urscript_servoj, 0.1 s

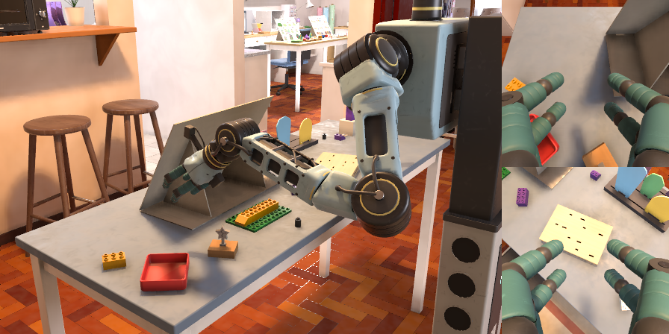R joints -46 47 69 132 100 -87 54, 362 -389 1065, 47 41 -78, 67 -74 1, 44, tips 19 -30 131, 19 30 131, -19 30 131, -19 -30 131. L joints -34 28 32 135 41 -58 90, 448 399 947, 76 1 -65, 0 -100 -1, 44, tips 19 30 131, 19 -30 131, -19 -30 131, -19 30 132. Torso joints 734. Base. Camera -325 1104 1353, 60 -73 -33, -78 -63 -1
servoj([-0.7985, 0.8158, 1.2119, 2.2995, 1.7537, -1.5099, 0.9350]) # right
rq_move(156) # right
set_thumb([0.019, -0.030, 0.131]) # right
set_index([0.019, 0.030, 0.131]) # right
set_middle([-0.019, 0.030, 0.131]) # right
set_ring([-0.019, -0.030, 0.131]) # right
servoj([-0.5989, 0.4948, 0.5622, 2.3567, 0.7184, -1.0182, 1.5788]) # left
rq_move(156) # left
set_thumb([0.019, 0.030, 0.131]) # left
set_index([0.019, -0.030, 0.131]) # left
set_middle([-0.019, -0.030, 0.131]) # left
set_ring([-0.019, 0.030, 0.132]) # left
set_torso([0.734])
set_base([0.000, 0.000, 0.0000])

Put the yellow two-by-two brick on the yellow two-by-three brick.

servoj([-0.8006, 0.8129, 1.2120, 2.3000, 1.7481, -1.5090, 0.9358]) # right
set_ring([-0.019, -0.031, 0.132]) # right
servoj([-0.5995, 0.4958, 0.5658, 2.3586, 0.7170, -1.0215, 1.5800]) # left
set_base([0.000, 0.000, 0.0001])
